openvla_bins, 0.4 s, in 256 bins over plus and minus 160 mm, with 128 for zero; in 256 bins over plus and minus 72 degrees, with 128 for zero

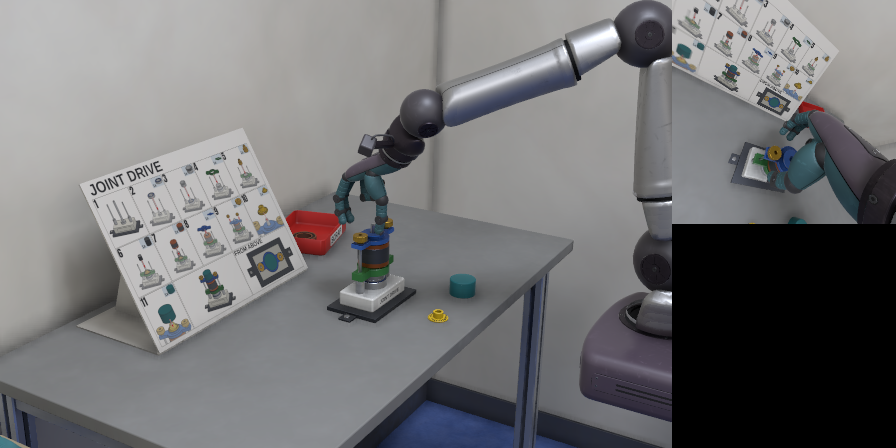R 46 -4 1673, -1 94 35, -71 -25 66, 60, tips 15 10 124, 24 86 125, 7 84 125, -10 41 62, -22 40 55. Base. Camera 749, 0 -94 -35

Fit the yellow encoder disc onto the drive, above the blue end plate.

162 135 123 128 96 115 157 128 128 128 128 128 128 128 128 128 128 128 129 129 128 131 128 128 128
